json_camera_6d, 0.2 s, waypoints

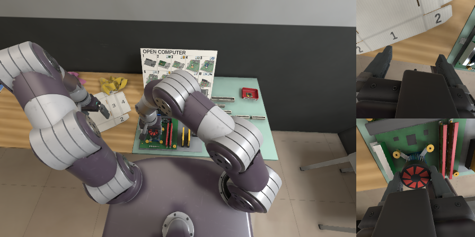R -125 66 790, 0 49 87, 100 4 -2, 58. L -401 -17 762, 0 48 88, 100 5 -2, 94. Base. Camera 812, 0 -48 -88
{"right": {"position": [-0.125, 0.066, 0.790], "rotation": [0.049, -0.872, 0.487, 0.999, 0.043, -0.023], "gripper": 0.058}, "left": {"position": [-0.401, -0.017, 0.762], "rotation": [0.052, -0.877, 0.477, 0.999, 0.047, -0.022], "gripper": 0.094}, "base": [0.000, 0.000, 0.000]}

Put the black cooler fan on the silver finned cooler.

{"right": {"position": [-0.125, 0.073, 0.799], "rotation": [0.049, -0.872, 0.487, 0.999, 0.043, -0.024], "gripper": 0.048}, "left": {"position": [-0.401, -0.017, 0.762], "rotation": [0.052, -0.878, 0.477, 0.999, 0.048, -0.021], "gripper": 0.094}, "base": [0.000, 0.000, 0.000]}
